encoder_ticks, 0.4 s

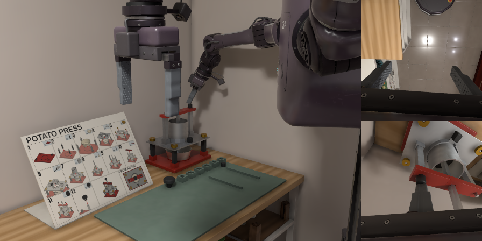R joints 71 81 -82 39 -58 22 59, 434 -755 262, 44 -4 -89, 9 100 0, 0. L joints 166 51 -143 123 -81 41 -165, 375 281 482, 0 0 -100, -78 62 0, 110. Torso joints 928. Base. Camera 232 876 615, 14 -96 -26, -99 -14 -1
2852,2972,1114,2492,1387,2299,2719,0,3941,2628,415,3446,1124,2512,172,110,928,0,0,2048

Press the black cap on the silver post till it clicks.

2841,2941,1101,2449,1392,2315,2712,0,3934,2618,420,3439,1128,2516,175,110,927,0,0,2048
